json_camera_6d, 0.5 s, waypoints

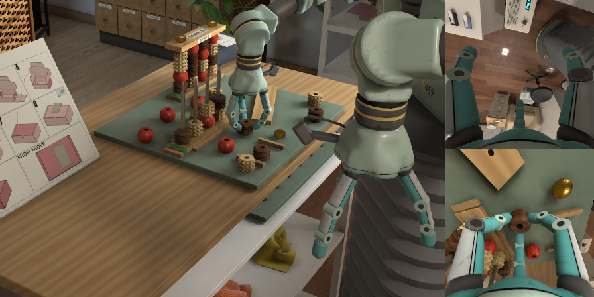R 57 -64 1751, -3 88 48, 22 47 -85, 33, tips 0 -25 146, 21 12 146, -21 12 145. L 181 97 917, -3 88 48, -19 -47 86, 142, tips 0 82 147, 71 -41 147, -71 -41 147. Base. Camera 826, 3 -88 -48
{"right": {"position": [0.057, -0.064, 1.751], "rotation": [0.975, -0.081, 0.208, 0.221, 0.472, -0.853], "gripper": 0.033, "thumb": [0.000, -0.025, 0.146], "index": [0.021, 0.012, 0.146], "middle": [-0.021, 0.012, 0.145]}, "left": {"position": [0.181, 0.097, 0.917], "rotation": [-0.981, 0.065, -0.184, -0.193, -0.474, 0.859], "gripper": 0.142, "thumb": [0.000, 0.082, 0.147], "index": [0.071, -0.041, 0.147], "middle": [-0.071, -0.041, 0.147]}, "base": [0.000, 0.000, 0.000]}

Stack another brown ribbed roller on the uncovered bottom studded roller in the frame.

{"right": {"position": [0.030, -0.151, 1.694], "rotation": [0.978, -0.073, 0.196, 0.206, 0.477, -0.855], "gripper": 0.018, "thumb": [0.000, -0.008, 0.139], "index": [0.001, -0.001, 0.135], "middle": [0.000, 0.001, 0.134]}, "left": {"position": [0.181, 0.097, 0.917], "rotation": [-0.981, 0.064, -0.185, -0.193, -0.474, 0.859], "gripper": 0.142, "thumb": [0.000, 0.082, 0.147], "index": [0.071, -0.041, 0.147], "middle": [-0.071, -0.041, 0.147]}, "base": [0.000, 0.000, 0.000]}
